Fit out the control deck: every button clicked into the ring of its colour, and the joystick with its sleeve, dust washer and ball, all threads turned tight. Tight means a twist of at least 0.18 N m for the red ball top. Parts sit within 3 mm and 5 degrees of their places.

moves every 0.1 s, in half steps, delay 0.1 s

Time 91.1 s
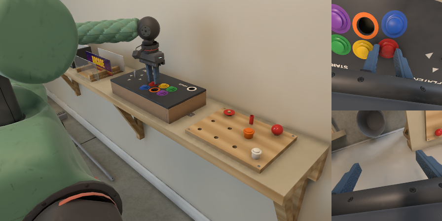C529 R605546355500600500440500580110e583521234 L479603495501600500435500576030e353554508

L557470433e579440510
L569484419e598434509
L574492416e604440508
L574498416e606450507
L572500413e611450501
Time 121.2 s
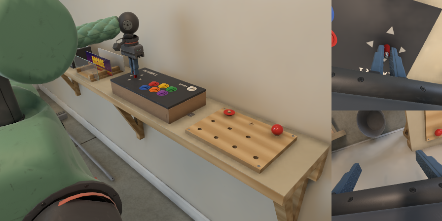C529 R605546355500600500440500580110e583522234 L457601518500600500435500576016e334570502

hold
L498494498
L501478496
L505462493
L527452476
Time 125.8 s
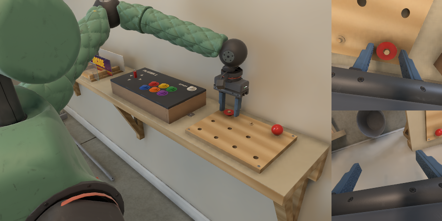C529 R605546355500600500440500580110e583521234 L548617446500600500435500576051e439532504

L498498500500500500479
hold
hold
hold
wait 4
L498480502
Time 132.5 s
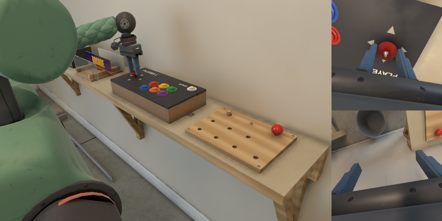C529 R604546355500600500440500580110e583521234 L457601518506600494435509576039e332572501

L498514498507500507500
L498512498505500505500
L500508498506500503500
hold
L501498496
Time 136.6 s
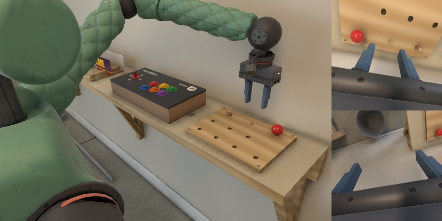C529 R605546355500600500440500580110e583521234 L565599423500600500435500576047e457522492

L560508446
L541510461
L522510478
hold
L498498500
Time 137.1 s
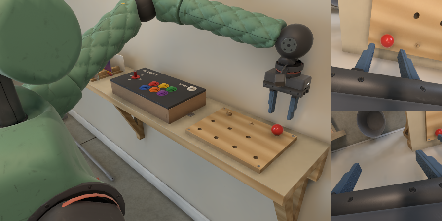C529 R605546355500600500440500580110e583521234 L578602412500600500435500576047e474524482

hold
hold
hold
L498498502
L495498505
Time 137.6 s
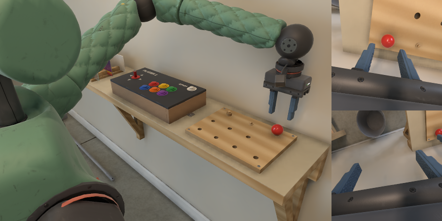C529 R605546354500600500440500580110e583521234 L578602412500600500435500576047e474524482

hold
hold
hold
hold
L498514500e513510496
L498532500
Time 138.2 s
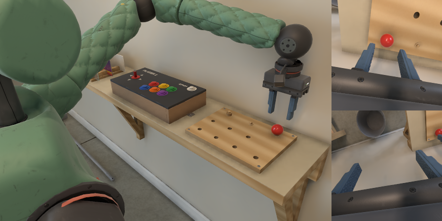C529 R605546355500600500440500580110e583521234 L577602412500600500435500576047e474524483

L496548499
L496556501
L496550501
L498532500e519520495
L498514498e515512495
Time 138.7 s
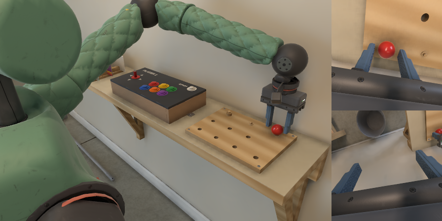C529 R605546355500600500440500580110e583521234 L577615412500600500435500576047e476530484

hold
L496498501
L498498502500500500480
L498498502
hold
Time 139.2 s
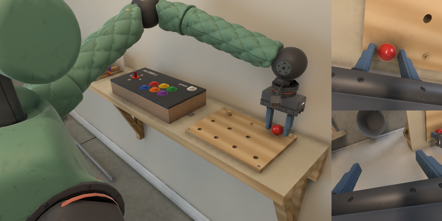C529 R605546355500600500440500580110e583521234 L577616412500600500435500576043e477530483

hold
L496494499
L496478499
L498456502
L493426505
L486406510e480466497
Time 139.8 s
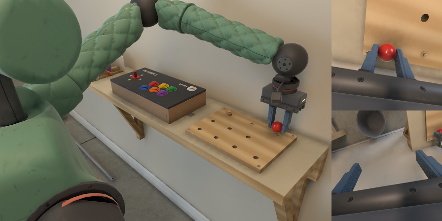C529 R605546355500600500440500580110e583521234 L577612412500600500435500576033e476528483

L467406527e460464509
L445416545e441474526
L426442564e426490542
L418470571e421502547
L416488575e416512548
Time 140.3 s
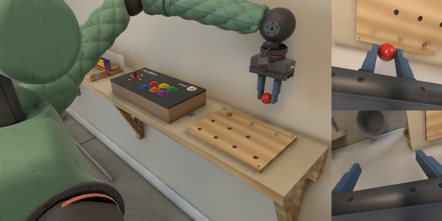C529 R605546355500600500440500580110e583521234 L567591421501600500435500576033e460519489

L416494575e415518546
L413498576e411522545
L412498576e407524545
L412498576e406524538
L412498576e405526534
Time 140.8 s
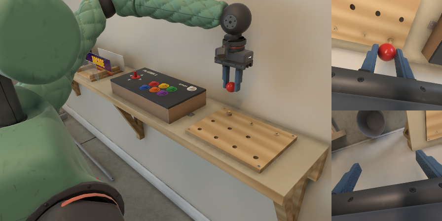C529 R605546355500600500440500580110e583521234 L544590441500600500435500576033e433522502

L412498576e403532532
L413498576e404534528
L416498575e407536522
L414498574e403538518
L412498576e402540513
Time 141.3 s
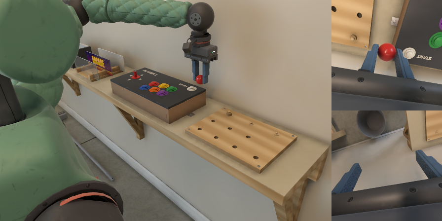C529 R605546355500600500440500580110e583521234 L522590462500600500435500576033e404530509

L412498576e403542509
L414496574e408544506
L416498575e413544501
L416500573e413546497
L414498574e414548493
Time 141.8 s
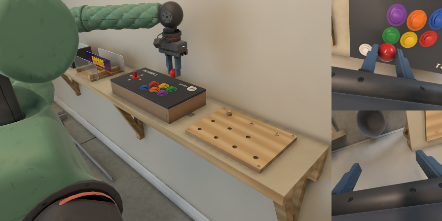C529 R605546355500600500440500580110e583521234 L499590482501600500435501576033e375542511

L416496573
L414498572
L414498574
L414498574
L418498571
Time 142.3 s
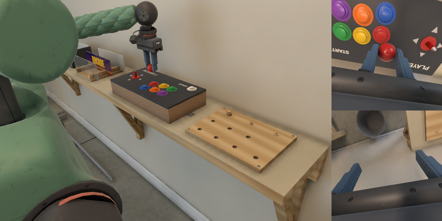C529 R605546355500600500440500580110e583521234 L476591502501600500435501576033e351557508

L423498566e447536480
L440496550
L459494535
L481496515
L493496503
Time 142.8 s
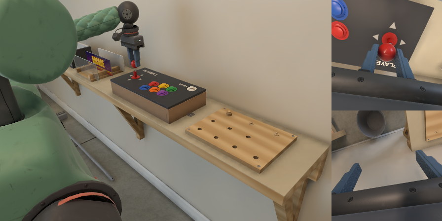C529 R604546355500600500440500580110e583522234 L458591518500600500435500576033e336567503

hold
hold
hold
hold
L501496494
hold
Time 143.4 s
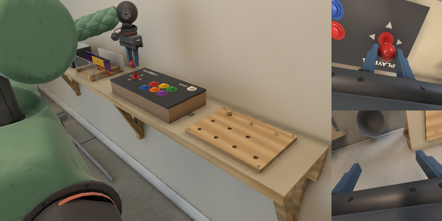C529 R604546355500600500440500580110e583521234 L457591519500600500435500576033e336568502

L501494494
hold
hold
hold
L500506498
L498516498
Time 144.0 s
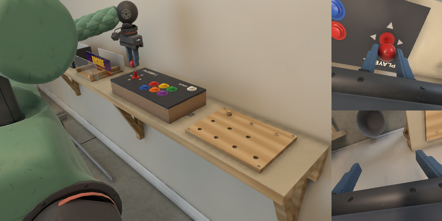C529 R605546355500600500440500580110e583522234 L457591518500600500435500576033e336567502

L498518498
L498514498500506500500
L499508496500544500500
L501500496500584500500
L501500496500604500500
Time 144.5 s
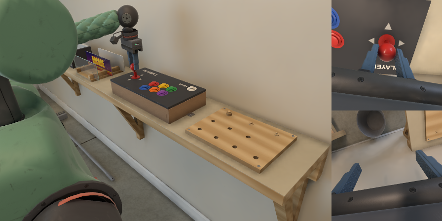C529 R605546355500600500440500580110e583521234 L457595518500600500452500588033e335569502

L499500496500610500500e508494503
L499500496500612500500
L499500496500610500500
L499500496498606500500
L500500498498608500500e510494504
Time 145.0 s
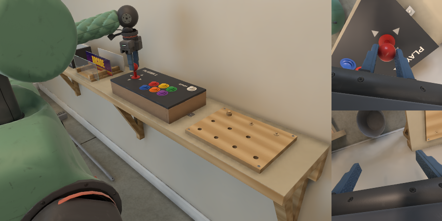C529 R605546355500600500440500580110e583521234 L457595518500600500547500588033e335569502

L500500498500610500500
L500500498500608500500
L500500498500610500500
L498500498500610500500e510494504
L500500498500610500500
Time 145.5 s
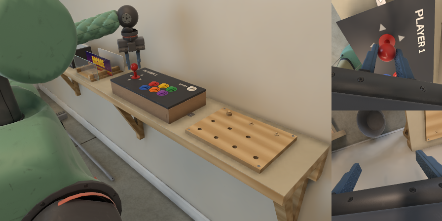C529 R605546355500600500440500580110e583521234 L457595518500600500600500508033e335570502

L500500498500610500500
L500500498500608500500
L500500498500608500500e508494503
L500500498500608500500
L500500498500602500500
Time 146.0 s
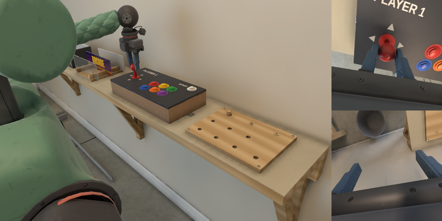C529 R605546355500600500440500580110e583521234 L457595518500600500561500421033e336569502

L500500498500566500500
hold
hold
hold
L501500496500502500510
L501500496500502500508
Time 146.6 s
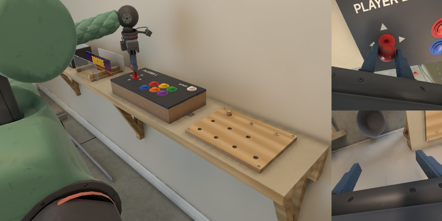C529 R605546355500600500440500580110e583521234 L457595518499600500526500404033e336570502

hold
hold
L498494498500474498500
L498494498500430500500e504488501
L498496498500400500500
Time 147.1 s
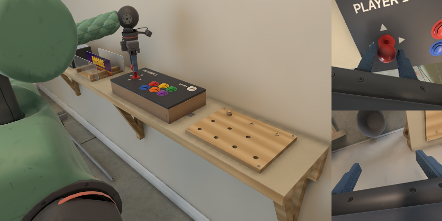C529 R605546355500600500440500580110e583521234 L457595518500600500533500405041e335570502

L501494496502386500500
L501498496500382500500
L500498498500388500500
L498496498500388500500
L499494496500388500500e510492504
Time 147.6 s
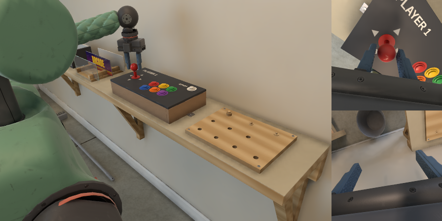C529 R605546355500600500440500580110e583522234 L457595518500600500597500476041e335570502

L501496496500386500500
L500496498500388500500
L498498498500388502500
L500496498500388502500e508490503
L500496498500386500500
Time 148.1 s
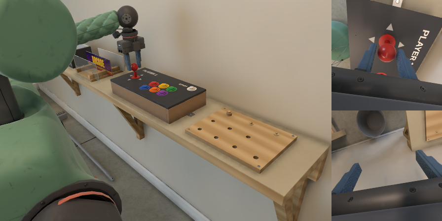C529 R605546355500600500440500580110e583521234 L457595518500600500570500571041e335570502

L498494498502388500500
L499498496500386500500
L501498496500386500500
L500496498500388500500e510490504
L500496498500388500500
